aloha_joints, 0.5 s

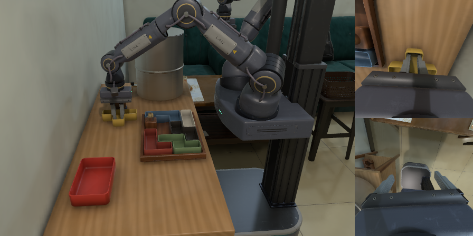R joints 19 -38 -36 124 -35 73 32, 73 -443 181, 0 1 -100, -98 -21 0, 110. L joints -22 59 -21 70 -2 57 101, 585 105 27, 0 0 -100, 100 0 0, 18. Torso joints 431. Base. Camera 438 1136 556, -7 -88 -46, -100 8 0
[-0.391, 1.035, -0.375, 1.214, -0.027, 0.990, 1.771, 0.16, 0.339, -0.657, -0.630, 2.173, -0.604, 1.273, 0.552, 1.00, 0.431, 0.000, 0.000, 0.000]

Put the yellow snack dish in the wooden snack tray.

[-0.409, 0.964, -0.373, 1.223, -0.046, 1.054, 1.721, 0.18, 0.340, -0.658, -0.630, 2.173, -0.604, 1.273, 0.551, 1.00, 0.431, 0.000, 0.000, 0.000]
